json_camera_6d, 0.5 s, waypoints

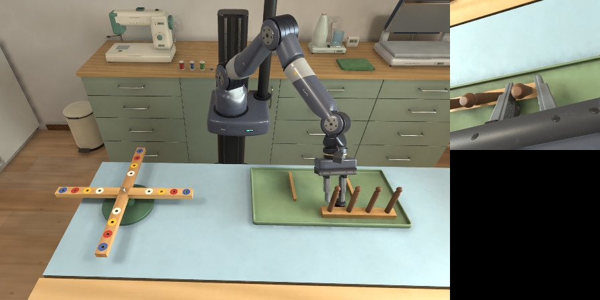R 332 144 876, 3 99 12, -100 4 -2, 32. Base. Camera 766, -1 -77 -64
{"arm": {"position": [0.332, 0.144, 0.876], "rotation": [0.028, 0.122, -0.992, -0.999, 0.035, -0.024], "gripper": 0.032}, "base": [0.000, 0.000, 0.000]}

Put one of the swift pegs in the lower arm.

{"arm": {"position": [0.332, 0.141, 0.874], "rotation": [0.028, 0.123, -0.992, -0.999, 0.035, -0.024], "gripper": 0.000}, "base": [0.000, 0.000, 0.000]}
